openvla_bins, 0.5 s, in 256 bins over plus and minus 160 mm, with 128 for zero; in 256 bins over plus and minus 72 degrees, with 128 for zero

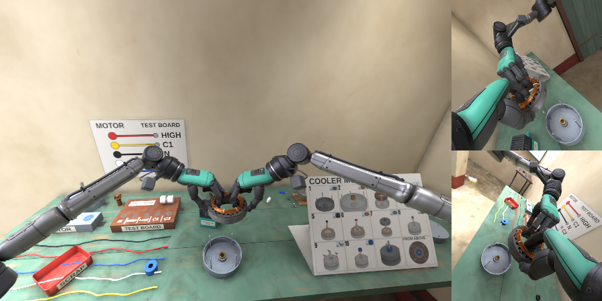R 53 169 487, -17 90 39, -97 -23 10, 20, tips 14 30 124, 24 65 125, 8 64 125, -10 43 56, -22 42 51. L -44 167 493, 31 88 36, -95 30 6, 21, tips 16 -29 124, 24 -65 125, 6 -63 125, -10 -43 56, -22 -42 51. Base. Camera 1365, 1 -93 -37

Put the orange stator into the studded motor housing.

119 175 148 128 129 128 12 129 128 127 129 129 128 128 127 128 128 128 128 128 128 128 120 174 149 128 130 129 16 128 128 128 128 128 128 128 128 128 128 128 128 128 128 128 128 128 128
